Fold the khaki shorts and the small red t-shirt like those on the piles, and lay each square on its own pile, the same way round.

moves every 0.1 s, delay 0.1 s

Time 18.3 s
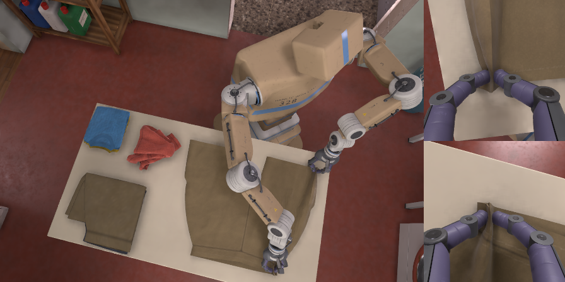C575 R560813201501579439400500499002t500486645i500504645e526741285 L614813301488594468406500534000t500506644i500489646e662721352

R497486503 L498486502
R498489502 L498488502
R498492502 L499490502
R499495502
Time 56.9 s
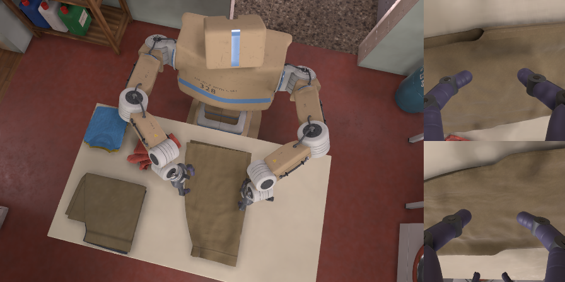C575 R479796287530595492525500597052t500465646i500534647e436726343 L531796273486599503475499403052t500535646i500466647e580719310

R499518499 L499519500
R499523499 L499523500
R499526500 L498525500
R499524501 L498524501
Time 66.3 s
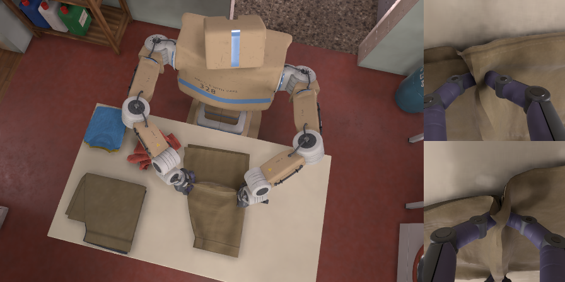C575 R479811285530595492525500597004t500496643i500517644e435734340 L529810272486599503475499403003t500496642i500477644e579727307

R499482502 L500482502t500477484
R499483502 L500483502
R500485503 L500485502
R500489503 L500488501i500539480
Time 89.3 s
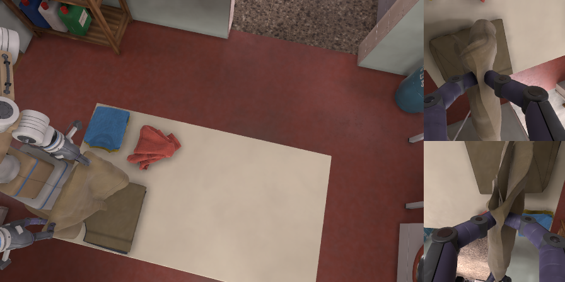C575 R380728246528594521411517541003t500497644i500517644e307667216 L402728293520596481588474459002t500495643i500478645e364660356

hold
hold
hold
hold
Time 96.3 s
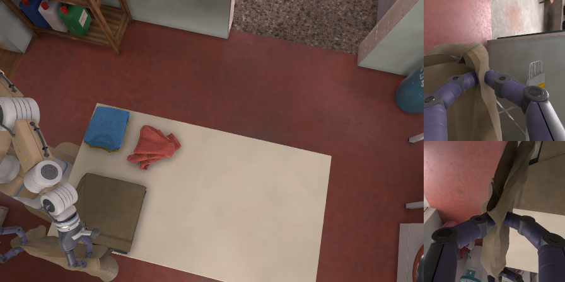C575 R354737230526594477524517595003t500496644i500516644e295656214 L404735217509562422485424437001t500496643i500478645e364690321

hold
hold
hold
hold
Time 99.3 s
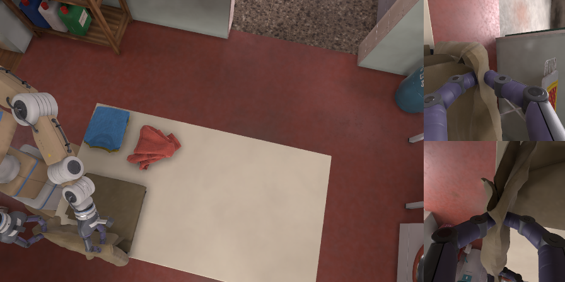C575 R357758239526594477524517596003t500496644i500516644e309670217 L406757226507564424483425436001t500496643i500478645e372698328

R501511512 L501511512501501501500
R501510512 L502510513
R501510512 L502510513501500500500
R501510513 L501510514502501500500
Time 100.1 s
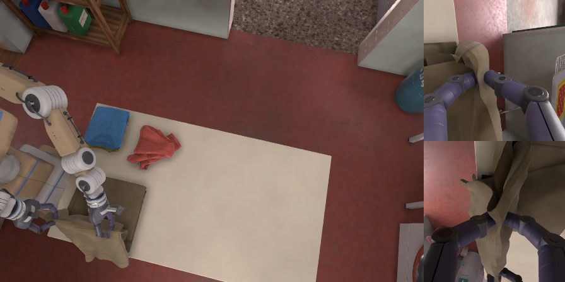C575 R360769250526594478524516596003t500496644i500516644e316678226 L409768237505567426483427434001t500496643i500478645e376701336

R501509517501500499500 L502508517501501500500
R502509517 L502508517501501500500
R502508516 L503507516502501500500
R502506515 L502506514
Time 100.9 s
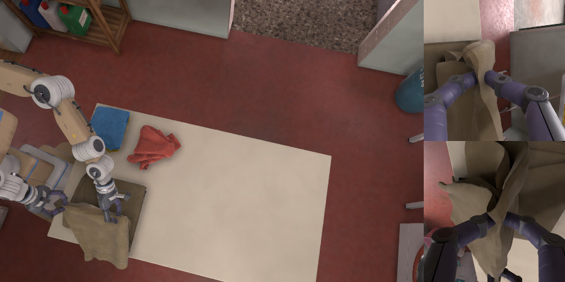C575 R363776261526594479524515596003t500496644i500516644e320684236 L412775249504569427482429432001t500496643i500478645e379703344

hold
hold
L498498500500500500500
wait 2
L499498500
R498498499
R498498498 L498498498 B500502500
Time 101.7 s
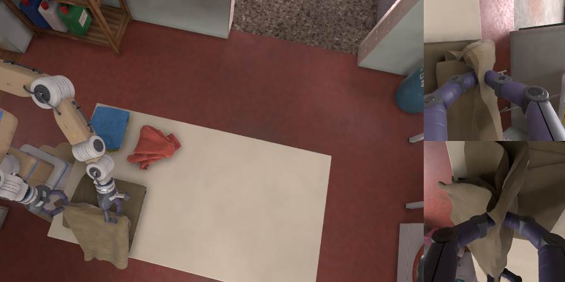C575 R362776261526594479524515596003t500496644i500516644e320684236 L412775249503569428482429432001t500496643i500478645e379703344

R498498496 L497498496 B499504500
R497499494 L497498494 B499506500
R496499492 L497498493 B499508500
R496499490 L497498491 B498510500
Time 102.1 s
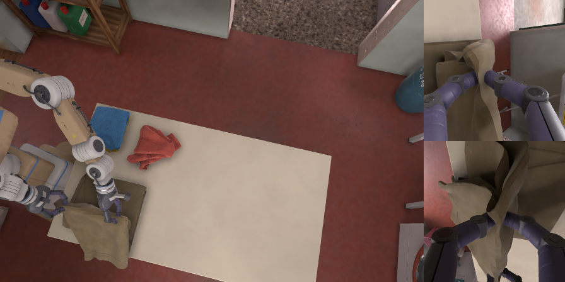C575 R363776261527594479524515596003t500496644i500516644e321684236 L412774248503569428482429432001t500496643i500478645e379703344

R496498489 L496498489 B498511500
R495498488 L495498488 B498513500
R495498486 L495498487 B497514500
R495499486 L495499487 B497515500
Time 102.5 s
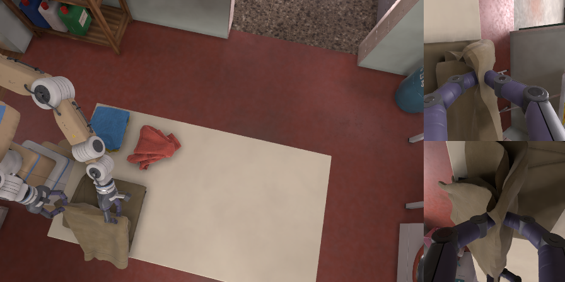C575 R363776261527594479524514596003t500496644i500516644e321684236 L412775248503569428482429432001t500496643i500478645e379705344

R495499485 L494498486 B497515500
R495499485 L495498485 B497515500
R495498484 L495498485 B497516500
R495498486 L495498487 B498515500
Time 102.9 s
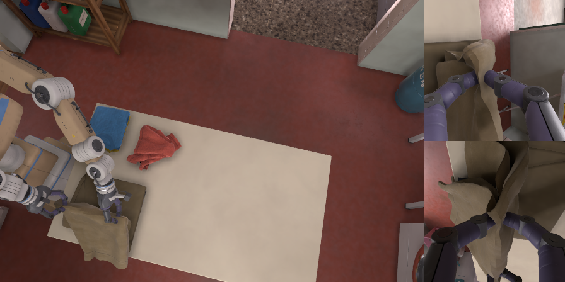C575 R362776261526594479524514596003t500496644i500516644e321683237 L412775248503569428482429432001t500496643i500478645e377707344

R495498487 L495498487 B498514500
R495499487 L495498487 B497514500
R496498488 L495498489 B497513500
R496498491 L496498492 B498510500
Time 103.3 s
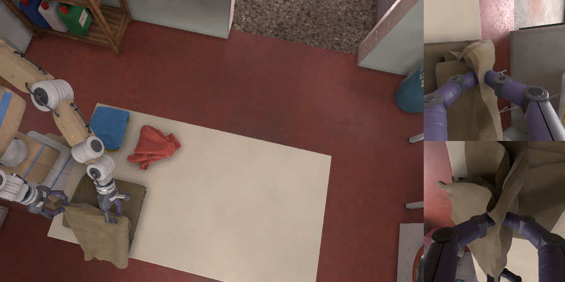C575 R363776261526594479524514596003t500496644i500516644e321683237 L413775248503569428482429432001t500496643i500478645e375709344

R496498491 L497498493 B499509500
R497499492 L496499493 B499507500
R498499496 L497498496 B499505500
R497499498 B499503500
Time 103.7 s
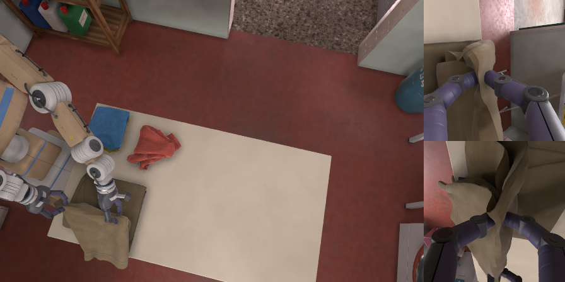C575 R363776261526594479524515596003t500496644i500516644e321683237 L413775248503569428482429432001t500496643i500478645e372713343

L497498501
hold
L498498502
hold
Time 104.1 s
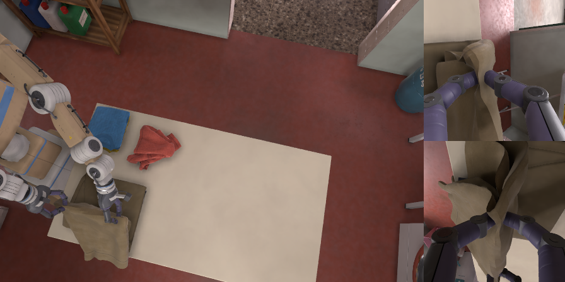C575 R363776261526594479524515596003t500496644i500516644e321683237 L412775248503569428482429432001t500496643i500478645e372713343

hold
hold
R499502503 L498502505
R500506506501500500500 L498507508499500500500
R501510509 L499512511
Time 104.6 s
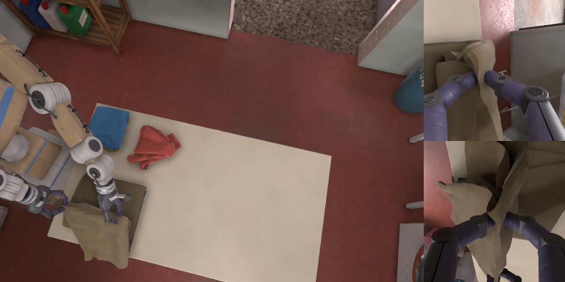C575 R363777262526594479524514596003t500496644i500516644e321684238 L413776249503569428482429432001t500496643i500478645e373713345

R502512511502500499500 L501514513499500500500
R501512512 L500515513499500500500
R501511512502500499500 L500514513499500500500
R501512513502500499500 L500514514499500500500
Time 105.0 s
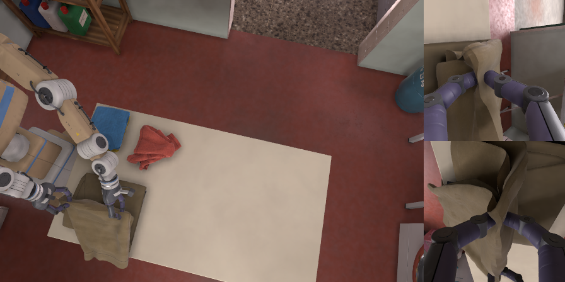C575 R364783266527594481524512596003t500496644i500516644e324689241 L413782253503568427483428433001t500496643i500478645e376716349

R502512512502500499500 L500513514499500500500
R502512512502500499500 L501512514498500500500
R501511513502500500500 L501512515
R501511513502500500500 L500511515
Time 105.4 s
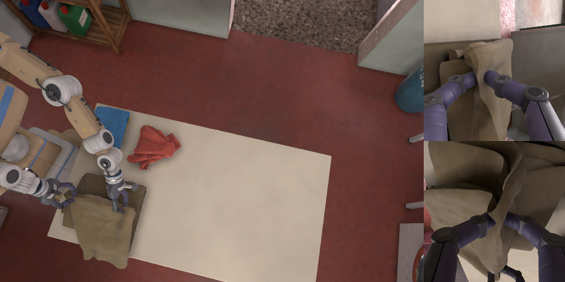C575 R365789271528595484524509597003t500496644i500516644e326694244 L415789259503566425483427434001t500496643i500478645e379719354

R501510513502500499500 L501510514499500500500
R502510513502500499500 L501510514
R502510513502500499500 L501510515499500501500
R501510513502500499500 L501508515
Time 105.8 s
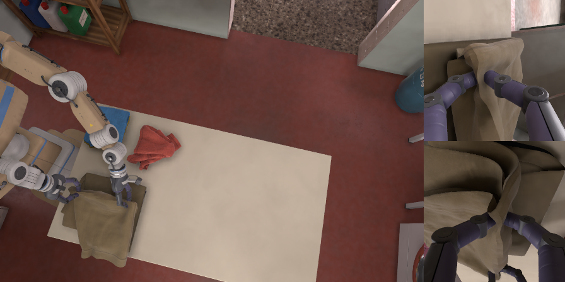C575 R367794276528595486524507597003t500496644i500516644e328697246 L416794264503566425483426435001t500496643i500478645e381721358

R502510513502500499500 L502508515499500500500
R502510514502500499500 L502508515499500500500
R502509514502500499500 L501507514498500500500
R501509514502500500500 L501506515
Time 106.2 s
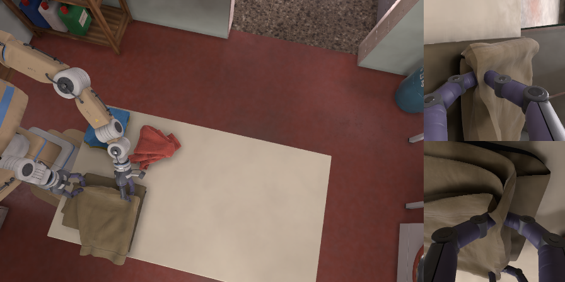C575 R368799282529595489524504597003t500496644i500516644e329702250 L417798270502564424484425436001t500496643i500478645e382724363

R502509513502500500500 L501506515499500500500
R502509514502500499500 L502506515498500501500
R502508514 L501506514
R501506512501500499500 L501504513498500500500
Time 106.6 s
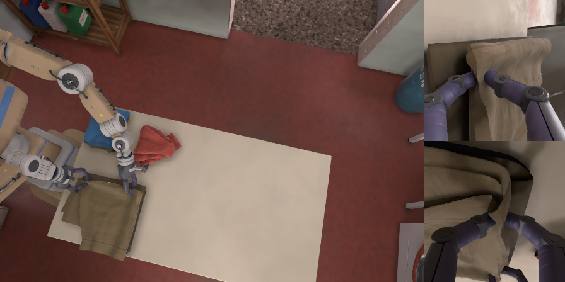C575 R370804289530595492524501597003t500496644i500516644e330707256 L419802277502562422485423438001t500496643i500478645e384727369

R500504509e500511503 L500502510497500500500
R499502505 L500499506
Ri500463478
hold
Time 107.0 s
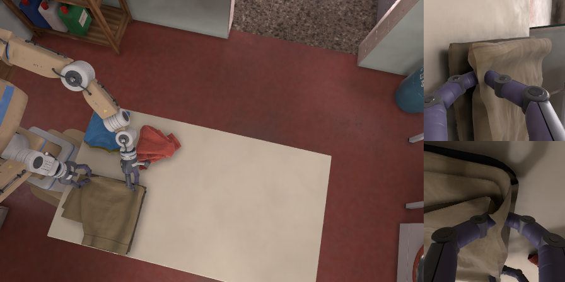C575 R371806292530595492524501597003t500496644i500516644e330710257 L420803280501560420485421441001t500496643i500478645e384728371

hold
hold
hold
L498498500
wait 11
R499499501501500500500 L498498501
R500499502502501500500 L499498503
R500499503503501500500 L500498504
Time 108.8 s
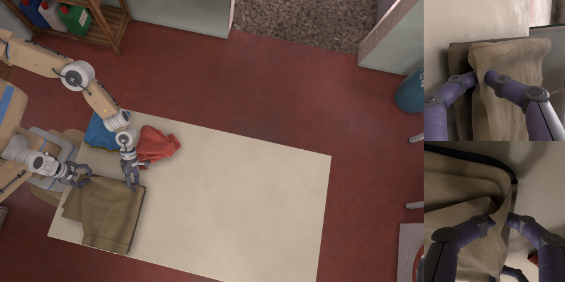C575 R371806292530595492524500597003t500496644i500516644e330710257 L420803280501560420485421441001t500496643i500478645e384728371

R501498504504500499500 L501499505
R501498504504500499500 L501499505
R501498504503500499500 L501499505
R501498503503500500500 L501498504
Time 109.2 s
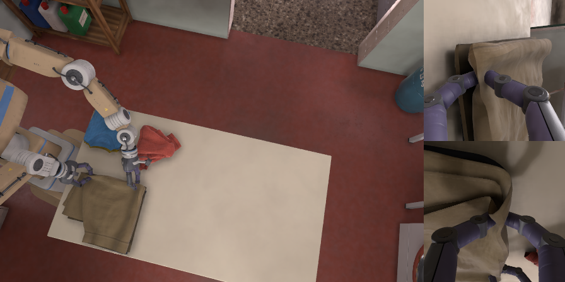C575 R372805294531595497525495597003t500496644i500516644e330710255 L421803282501560420485421441001t500496643i500478645e384729373

R500498502502500500500 L500498503
hold
hold
R499499500
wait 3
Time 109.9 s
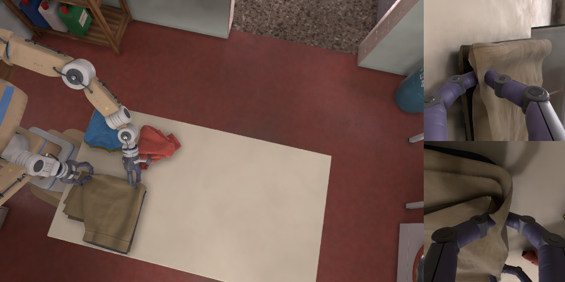C575 R372805295531595499525493597003t500496644i500516644e330711255 L421803283501560420485421441001t500496643i500478645e384729373

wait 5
Rt500517489i500470485 Lt500486489i500532485
Rt500497498i500490496 Lt500509499i500514496
Rt500478502i500509502 Lt500527502i500496501
Rt500475502i500514502 Lt500531503i500490502
Rt500476502i500517503 Lt500529502i500486503
Ri500510501 Lt500512500i500493501
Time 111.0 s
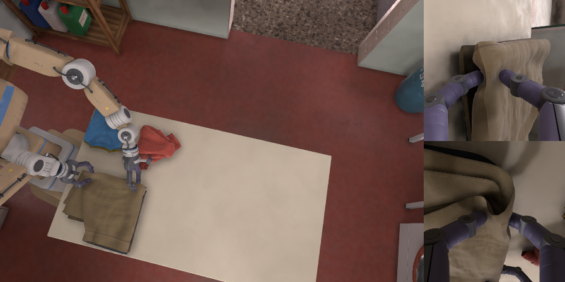C575 R372805295531595499525493597032t500475646i500524646e330711255 L421803283501560420485421441033t500524646i500475646e384729373

Rt500492500i500503500 Lt500502500
Ri500499500 Lt500497500
Rt500506499i500491498
R499499500501500499500t500515497i500480495
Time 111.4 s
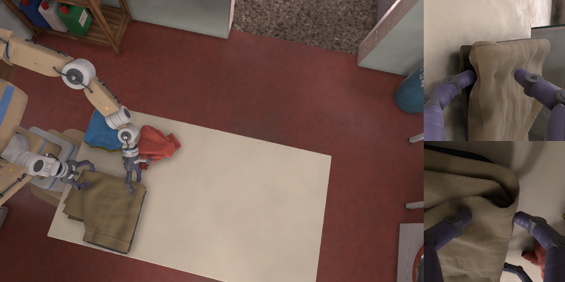C575 R372805295531595499525493597047t500466646i500529647e330711255 L421803283501560420485421441043t500530646i500471646e384729373

R499497501502500499500t500522494i500471489 L499497503
R499495503504500499500t500517495i500478492 L500495508
R500493505505500498500t500508499i500491498 L501492514e505498513
R500490507505500498500t500502502i500501503 L503490518
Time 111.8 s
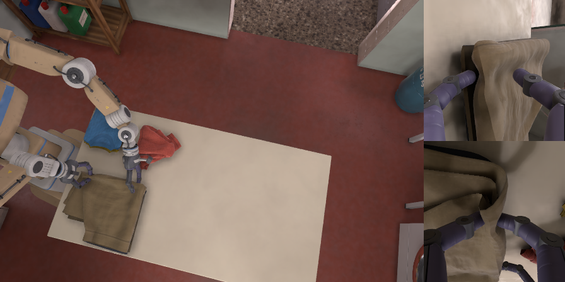C575 R373805296532595502525490596006t500484642i500507640e330711253 L422803285501560420485421441043t500530646i500471646e385728374

R500488506504500499500t500500502i500503504 L503489518501500501500
R499486505504500499500i500503502 L502489517
R499486502503500499500t500500501i500502502 L501488513503500499500
R499484500 L500487510505500498500
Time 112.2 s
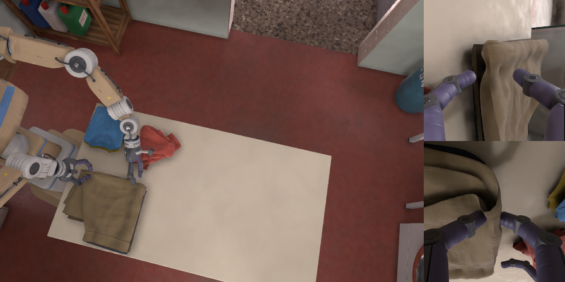C575 R373799299534594508525483595012t500483644i500512644e329708249 L424799293501561421485422439043t500530646i500471646e388722383

R498483499500500500500t500500501i500502501 L499484508507501499500e503484503
R498482499 L499483508507500499500
R498481499499500500500t500491501i500513502 L499481508507500498500
R498480498t500487500i500516501 L498480507507500498500
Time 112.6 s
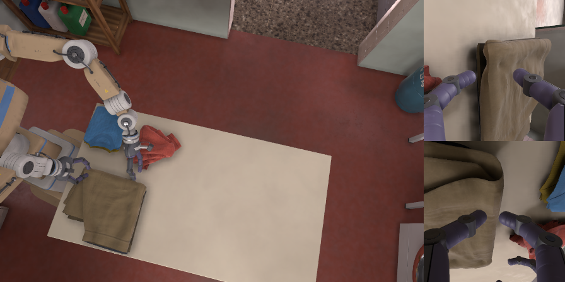C575 R373792299534593508524482595014t500483646i500514645e329703249 L424793297503568427483428433043t500530646i500471646e389713386

R498479497499500500500t500489500e498483500 L498478506508500499500e500481499
R497478495499500501500t500495500 L497477505508500499500
R497476495 L497476504507501498500
R497475494499500500500 L496475502507501498500
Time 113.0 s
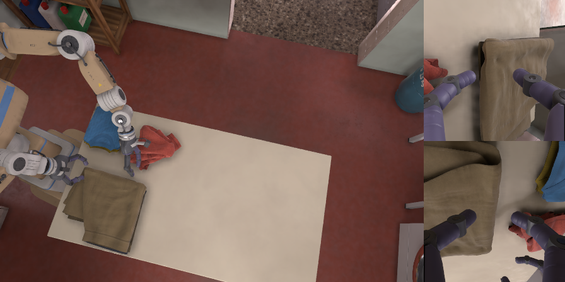C575 R373784297534594507525484596041t500471646i500528646e328696247 L424784300505575434482436425043t500530646i500471646e389704387

R497478494 L495478501506500499500
R497483494 L496482500505500500500
R498490496 L497489500503500500500
hold
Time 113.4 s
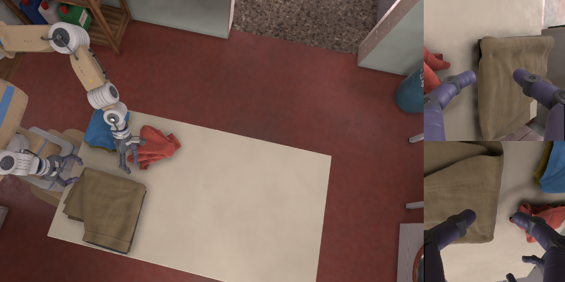C575 R372776295534594506525485596042t500470646i500529646e326692246 L423776301506580440480442421043t500530646i500471646e388697386

R499498500 L499498500
hold
hold
hold
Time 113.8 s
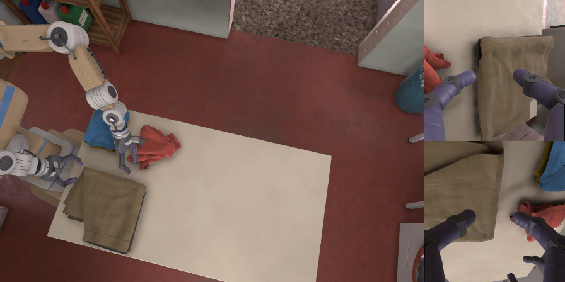C575 R372775295534594506525485596042t500470646i500529646e326691246 L423776301506580441480443420043t500530646i500471646e388697386

hold
L498499499
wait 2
R500499487499500501500t500503500i500497500
R503499472498500501500t500512500i500488500
R505499459498500501500t500512500 L498498499
